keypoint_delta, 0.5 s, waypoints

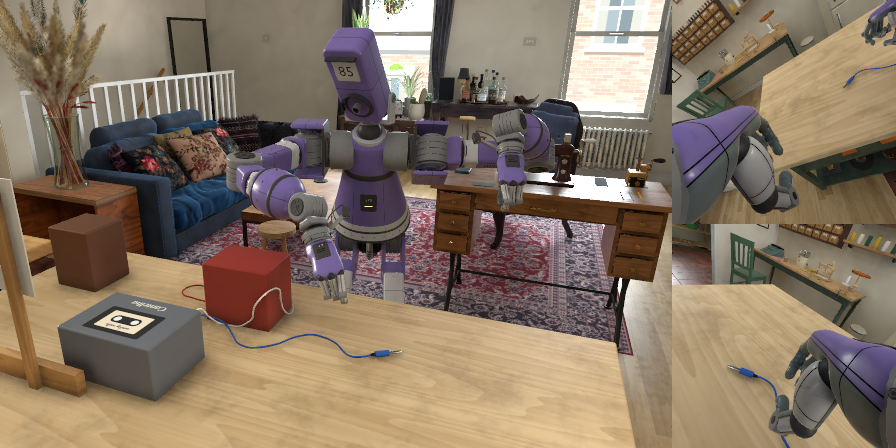R 18 542 1021, 28 96 -2, 12 -6 -99, 13, tips 17 27 106, 17 67 108, 7 43 74, -10 40 66. L 416 403 1238, 0 100 0, 12 0 99, 13, tips 17 -27 107, 17 -67 108, 6 -43 74, -10 -40 66. Base. Camera 646, 0 34 94, 100 0 0

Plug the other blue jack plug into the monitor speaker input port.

R565577431493499511496503520i500500500m500500500r500500500 L500500500501500504500500495t500500500i500500500m500500500r500500500 B500500500
